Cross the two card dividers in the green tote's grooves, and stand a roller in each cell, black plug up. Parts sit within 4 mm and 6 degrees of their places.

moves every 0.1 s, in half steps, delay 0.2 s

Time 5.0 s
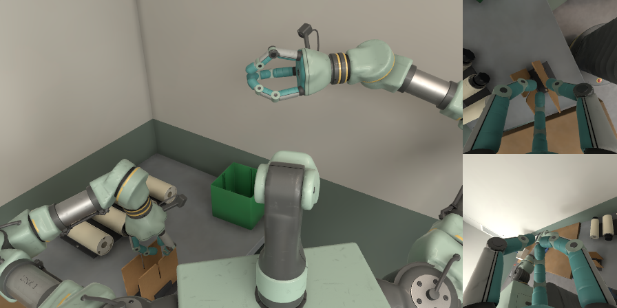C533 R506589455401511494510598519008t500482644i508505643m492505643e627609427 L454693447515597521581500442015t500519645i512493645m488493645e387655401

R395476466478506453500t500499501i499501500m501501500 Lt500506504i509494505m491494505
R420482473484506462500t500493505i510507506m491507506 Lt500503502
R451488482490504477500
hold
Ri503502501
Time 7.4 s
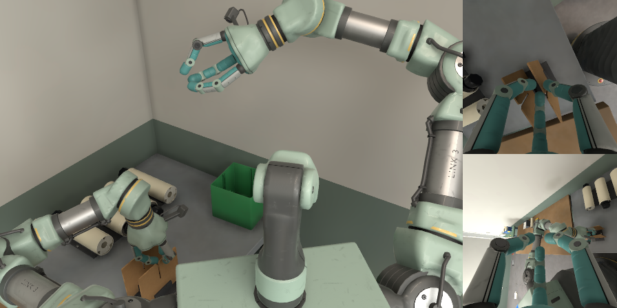C533 R482585448412546492546589501019t500482647i515509647m485509647e595577423 L454701447514597520581500442013t500514647i513493647m488493647e387658400

Lt500495500i495503500m505503500
Lt500501500i495503500m501501500
Lt500498499i498502499m502502499
Lt500492496i491506494m510507494
Lt500484492i485510488m517511488
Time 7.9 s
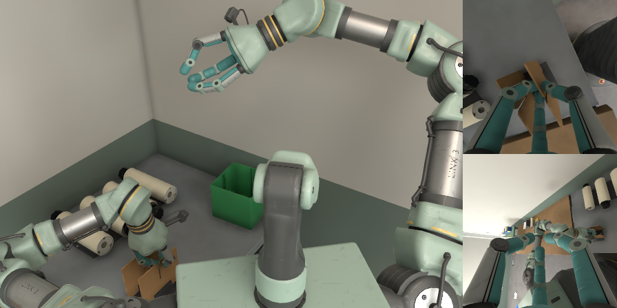C533 R482585448412546492546589501019t500482647i515509647m485509647e595577423 L454704446514597520581500442004t500512647i508495648m492495648e387660399

Lt500481489i480513484m522513483
L501486498m520513484
L501466498m519513485e504492508
L505440504500498500500t500483490i482513486
R502496497 L513416515501496498500
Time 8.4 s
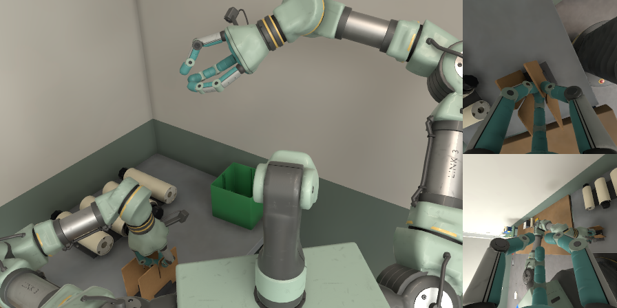C533 R482585448412546492546589501019t500482647i515509647m485509647e595577423 L454703446514597520581500442000t500509646i506496646m495496646e387660399

L528406539501492498500
L547410570502488497500
L566422597502486497500
L581432617504484495500
L591438627505486494500
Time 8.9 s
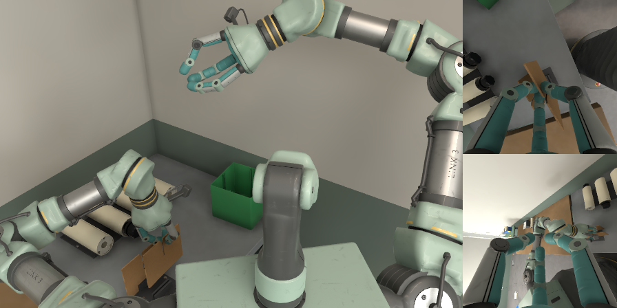C533 R481585448412546492546589501019t500482647i515509647m485509647e595577423 L458688453515597521584499446000t500509646i506496646m494496646e390653406

L596438628506490495500
L600438626508494496500e618462587
R501498496 L601436621510498497500m518514486
L597438613510500497500
L590440603508502499500
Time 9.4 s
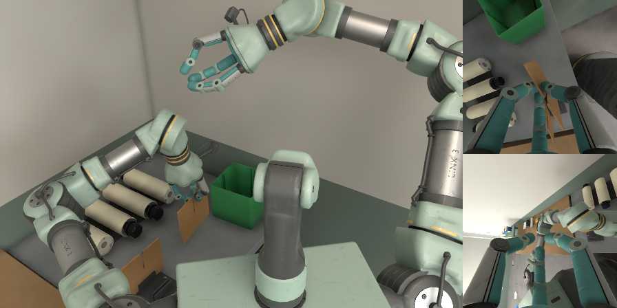C533 R482585448412546492546589501019t500482647i515509647m485509647e595577422 L476676478516595525588498452000t500509646i506496646m494496646e410645424

L576448587508504499500
L563458569i483514486
L543470546506504499500
L523482526i480512485m520512485
hold
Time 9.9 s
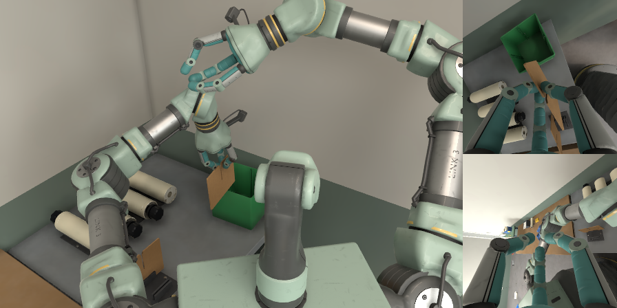C533 R482585448412546492546589501019t500482647i515509647m485509647e595577422 L492666497517594529587499451000t500509646i506496646m494496646e432635435

hold
L500496497
hold
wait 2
B503498500
B512493500
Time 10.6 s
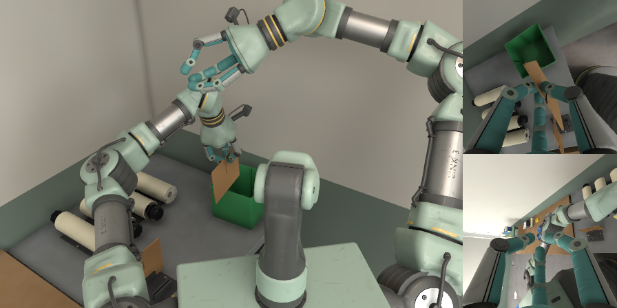C533 R482585448412546492546589501019t500482647i515509647m485509647e595577422 L494665500518594530587500450000t500509646i506496646m495496646e436633436

B525486500
B536479501
B542475501
B543475501
B538478500
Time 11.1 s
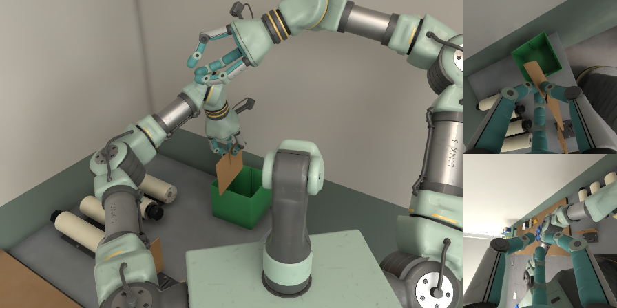C533 R485585458412546492546589501019t500482647i515509646m485509647e598577432 L498664510518594530587499450000t500509646i506496646m495496646e440634445

L497490488 B528484500
L494488485503500500500 B514491500
hold
R491496485501500498500 L494492488
hold
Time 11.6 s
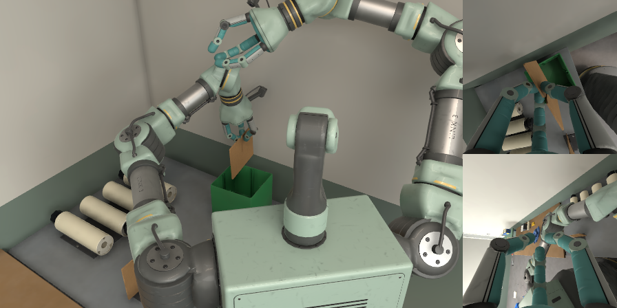C533 R493586476412546491546589500019t500482647i515509647m485509647e606576449 L505665527517594530587500450000t500509646i506496646m495496646e446633463

hold
hold
hold
hold
R500494490
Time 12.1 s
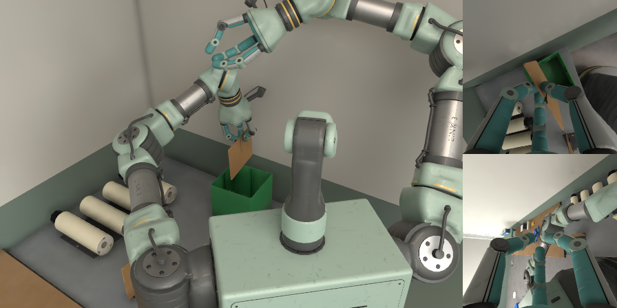C533 R492586475412546491546589501019t500482647i515509647m485509647e605577449 L505665526517594530587500450000t500509646i506496646m495496646e447634462

hold
hold
hold
hold
hold
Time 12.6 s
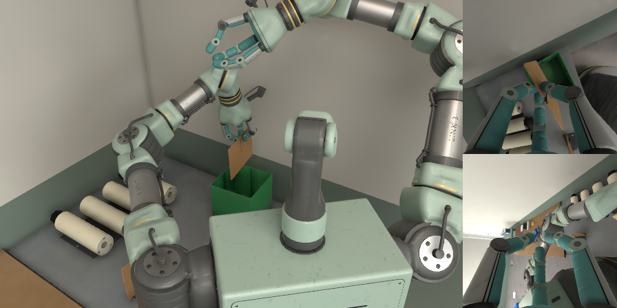C533 R492585474412546491546589501019t500482647i515509647m485509647e605577449 L505665526517594530587500450000t500509646i506496646m495496646e447633462

L498512493498502499500
L497526490497502498500
L496536492
L498534493
L498530496
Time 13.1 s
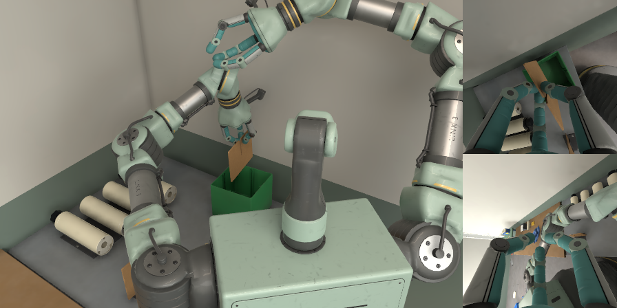C533 R492585474412546491546589501019t500482647i515509647m485509647e605577449 L504667525518594529586499449000t500509646i506496646m495496646e446635462

L499530494
L498530493
L498530493499500502500
L498536499495500504500
L502542504491500505500
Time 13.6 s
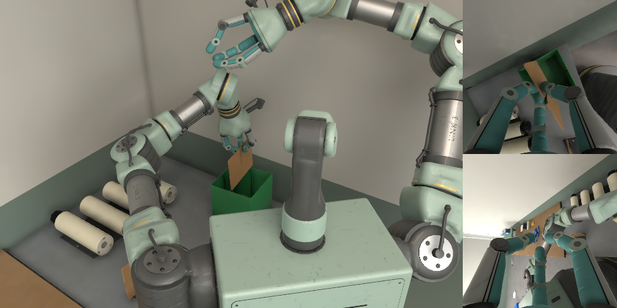C533 R492585474412546491546589501019t500482647i515509647m485509647e605577449 L504674525519594528586498449000t500509646i506496646m495496646e444639462

L507554511487500507500
L510566513487500507500
L508580509489500507500
L505590504e525560504
L500590500
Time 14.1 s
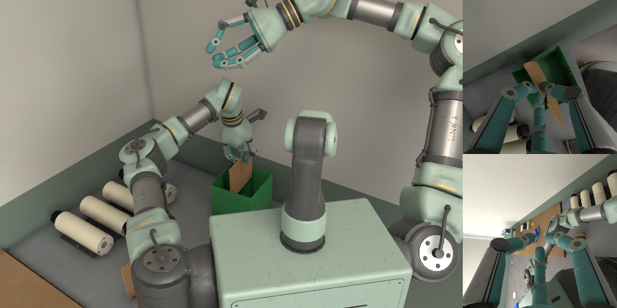C533 R492585474412546491546589501019t500482647i515509647m485509647e605577449 L505684526515596522586498449000t500509646i506496646m495496646e448643463

L500582497
L500566497
L500548497
L500528497
hold
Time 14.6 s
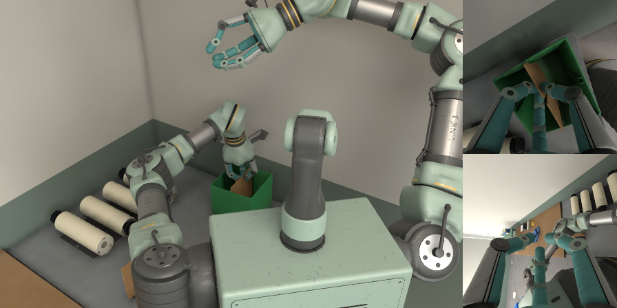C533 R492585474412546491546589501019t500482647i515509647m485509647e605576449 L505701527514597520586498449000t500509646i506496646m495496646e451653463

hold
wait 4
L497496498
hold
hold
Lt500491495i490507493m511507493
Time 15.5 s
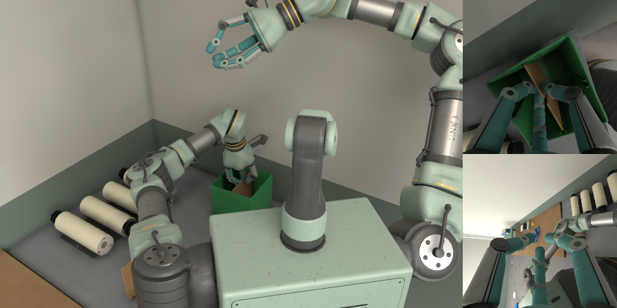C533 R492585474412546491546589501019t500482647i515509647m485509647e605576449 L505704527514597520586499449000t500509646i506496646m495496646e451656463

L500498497t500501500i499500500m501500500
Lt500502500i501499500m499499500
Lt500502500i502499500m498499500
Lt500503499i503498499m497499499
L500496497t500504500i505498500m495498500
L500478497
